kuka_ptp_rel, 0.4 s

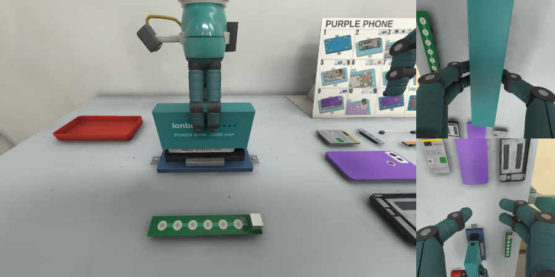R joints -49 130 64 125 -75 67 57, 360 -266 175, 0 2 -100, -100 0 0, 38, tips 0 -28 145, 12 27 146, -12 27 146. L joints 109 38 -90 103 -84 73 87, 412 4 112, -5 -1 -100, 100 1 -5, 29, tips 0 25 145, 12 -22 146, -12 -22 146. Torso joints 444. Base. Head 0 38. Camera 191 0 237, 79 0 -62, 0 -100 0

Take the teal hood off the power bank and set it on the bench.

R: GRIP(39.1)
L: PTP_REL {A1 0.34, A2 0.17, A3 0.28, A4 0.15, A5 0.40, A6 0.32, A7 0.02}
L: GRIP(14.4)
